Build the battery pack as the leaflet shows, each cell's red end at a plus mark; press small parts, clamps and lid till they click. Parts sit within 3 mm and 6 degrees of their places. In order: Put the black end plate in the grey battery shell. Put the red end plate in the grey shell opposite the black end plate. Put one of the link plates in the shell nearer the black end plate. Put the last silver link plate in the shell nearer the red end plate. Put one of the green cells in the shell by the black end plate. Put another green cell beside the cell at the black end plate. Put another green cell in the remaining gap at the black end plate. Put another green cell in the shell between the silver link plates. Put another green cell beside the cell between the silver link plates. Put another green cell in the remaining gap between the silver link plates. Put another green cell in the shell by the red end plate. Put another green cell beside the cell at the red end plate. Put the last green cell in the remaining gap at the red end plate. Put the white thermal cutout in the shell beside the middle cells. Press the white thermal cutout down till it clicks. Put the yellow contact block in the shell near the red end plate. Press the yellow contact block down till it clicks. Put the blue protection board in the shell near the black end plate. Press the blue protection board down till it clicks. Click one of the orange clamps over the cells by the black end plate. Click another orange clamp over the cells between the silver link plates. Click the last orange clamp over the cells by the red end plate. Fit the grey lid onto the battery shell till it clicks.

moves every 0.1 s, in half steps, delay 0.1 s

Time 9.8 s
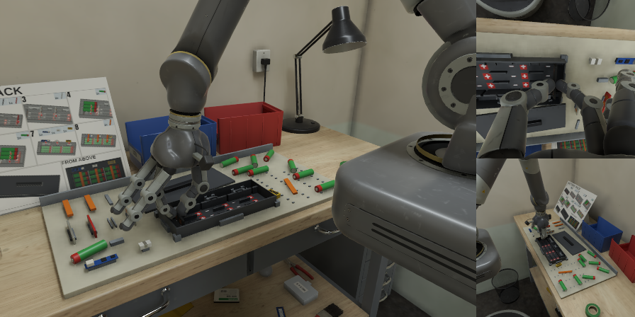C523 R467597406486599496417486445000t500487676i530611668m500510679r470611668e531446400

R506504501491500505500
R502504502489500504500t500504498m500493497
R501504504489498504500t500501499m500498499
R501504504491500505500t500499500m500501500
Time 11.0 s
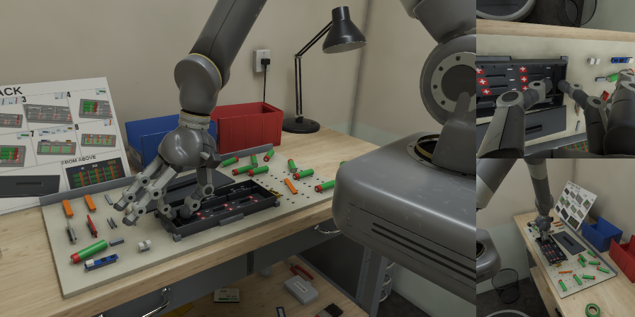C523 R468598406481597487419476447010t500482677i530611668m500515678r470611668e537449411

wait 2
R498494500
R498488500500502500500t500498500i500504497m500507501r500504497
R494478499500514500500i500508493m500505500r500508493
R486470498500528498500i500509493m500501499r500509493
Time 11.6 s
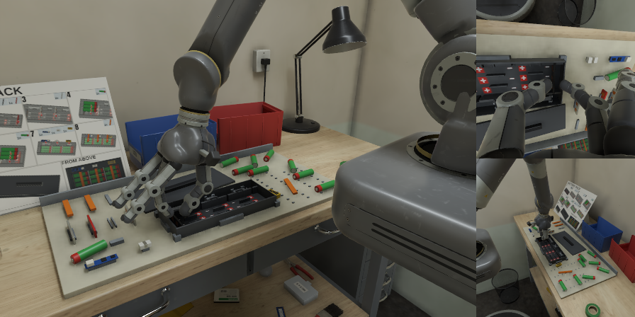C523 R467595406480597487416476451016t500481677i530614666m500520679r470614666e538447409

R476472496501548496500t500499499i500509492m500498499r500509492
R466476495501566496500t500500499i500507495r500507494
R464482495501572496500i500503497m500498500
R464490495501570494500i500504496r500503497
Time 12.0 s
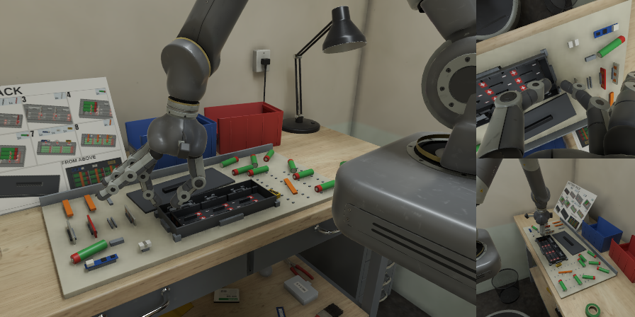C523 R461590406479598497402479493015t500480676i530622659m500519678r470620661e532443395

R464496497501568494500i500502498m500499500
R464498497501570496500i500501499
R462500494501574496500r500503497
R460500494499578494500r500503497
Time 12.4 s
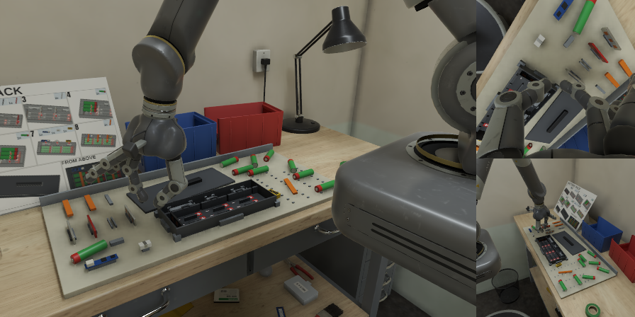C523 R454590405483598505409483539014t500480676i530624657m500518678r470619662e524443384

R454500495499586494500r500503497
R452500497499592496500r500503497
R450500496496594497500r500503497
R450502496496596497500
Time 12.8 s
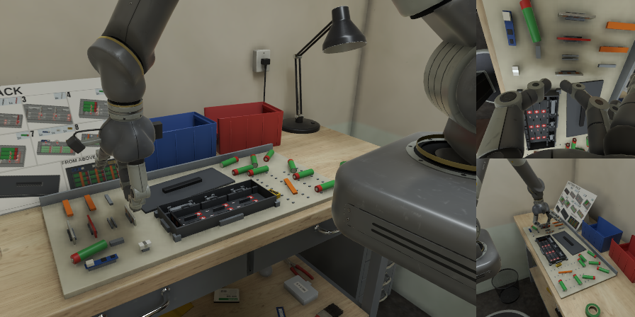C523 R443589404495599511462488592014t500480676i530624657m500518678r470616664e510450368

R452504499496596497500r500505496
R452506497496594499500r500506495
R452512497496594501500
R454522499496594501500r500505496
